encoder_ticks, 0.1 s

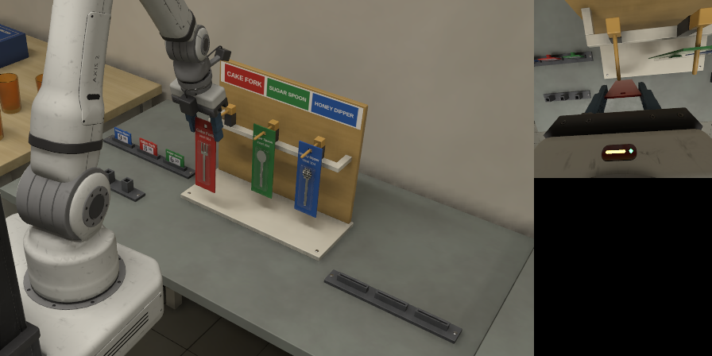R joints -6 14 128 -7 24 16, 507 33 214, 26 -2 -97, -9 -100 0, 55. Torso joints 526. Camera -557 -663 933, 74 38 -55, 48 -87 5
1985,2205,3502,1971,2319,2235,55,526

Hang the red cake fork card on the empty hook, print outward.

1982,2220,3478,1976,2327,2233,52,526
